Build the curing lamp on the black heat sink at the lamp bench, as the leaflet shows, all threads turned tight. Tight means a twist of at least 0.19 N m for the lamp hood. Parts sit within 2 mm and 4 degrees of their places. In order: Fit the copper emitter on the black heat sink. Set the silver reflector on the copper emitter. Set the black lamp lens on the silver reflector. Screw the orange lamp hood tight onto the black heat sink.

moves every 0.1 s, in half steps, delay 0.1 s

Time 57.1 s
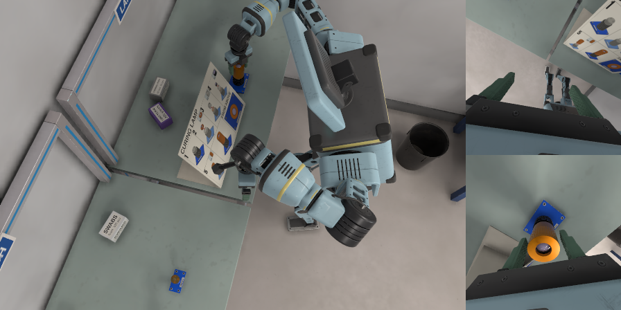C566 R506855513500600500575500566064e564794563 L511782353500600501499499600110e574734310

R500500500500398500500
R500502500500398502500e502496500
R500500500500398502500
R500500500500396502500
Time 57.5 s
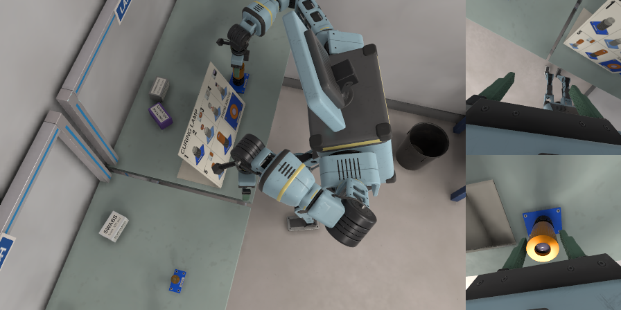C566 R507855513500600500517500598064e564794563 L511782354500600501499499600110e574734310

R502502500502396500500
R500498500502398500500
R500500500500398500500e500496500
R500500500500398500500
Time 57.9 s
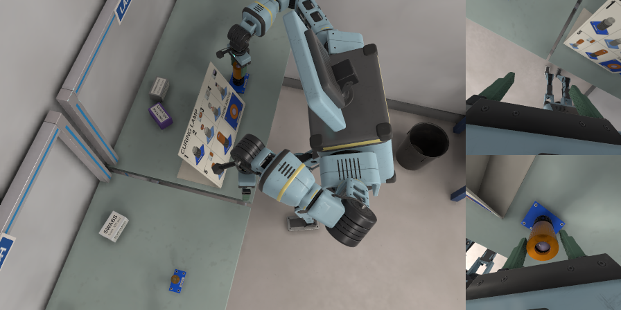C566 R507855513500600500435500576064e564794563 L511782353500600500499500600110e574733310

R500500500500398502500
R500502500500398500500
R500500500500398500500
R500500500500396500500e500494500
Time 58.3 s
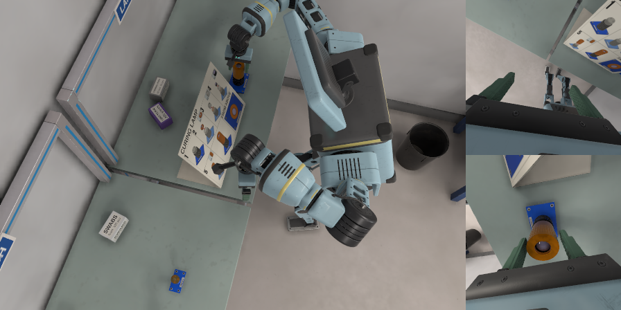C566 R507855513500600500400500508064e564794563 L511782353500600500499500600110e574733310

R500500500500396500500
R498498500500398502500
R500500500500398500500
R500500500500404500500
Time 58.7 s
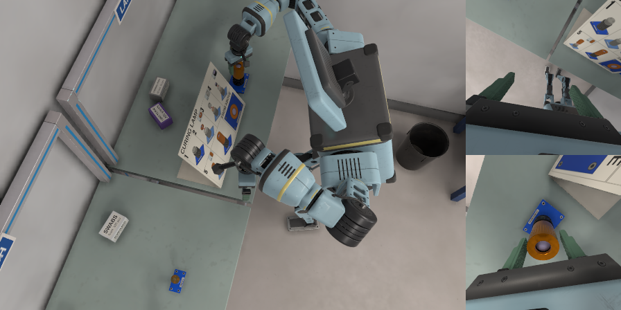C566 R507854513500600500424500435064e564794563 L511782353500600501499499600110e574733310

R500500500500440500500
hold
R500500500500498500500
hold
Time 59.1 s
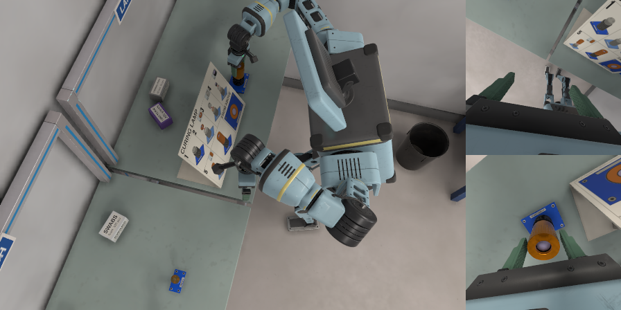C566 R507854513500600500452500412064e564794563 L511782353500600501499499600110e574733310

R500500500500500500481
hold
hold
hold
hold
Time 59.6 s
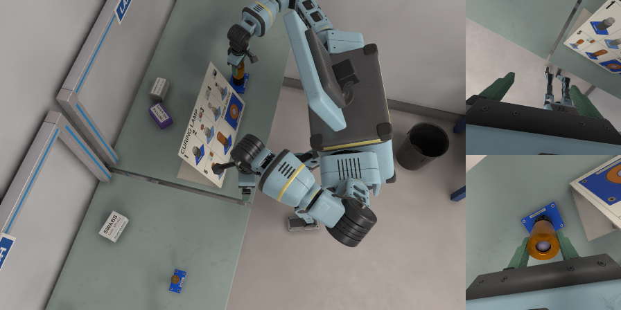C566 R506854513500600500452500412051e564794563 L511782353500600501499499600110e574733310

R502500500500500500491
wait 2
R502500500500544500500e500494500
R502500500500588500500
R500500500500602500500
R500500500500602500500
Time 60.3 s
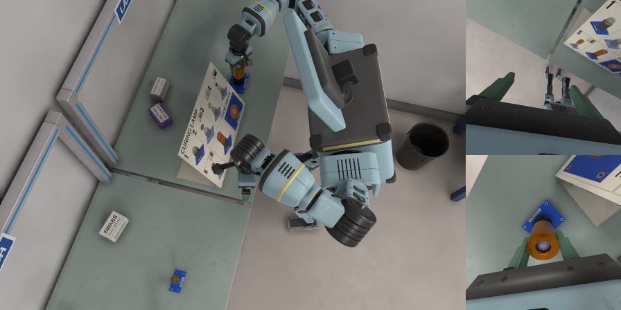C566 R507854513500600500420500440051e564794563 L511782353500600501499499600110e574733310

R500500500498602500500e502496500
R500500500498604500500
R500500500500604500500
R498500500498602498500
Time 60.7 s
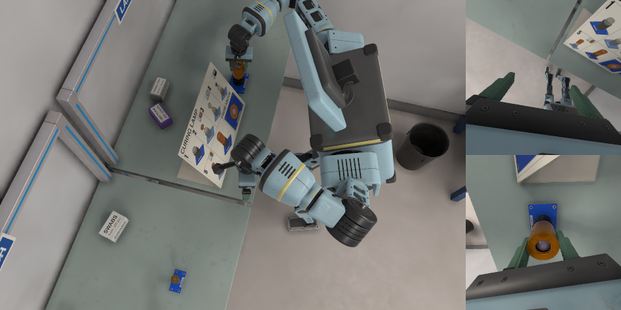C566 R507854513500600500401500514051e565793563 L511782353499600501499499600110e574733310

R498500500498602498500
R498500500500604500500e498494500
R498500500500604498500
R498500500498602498500
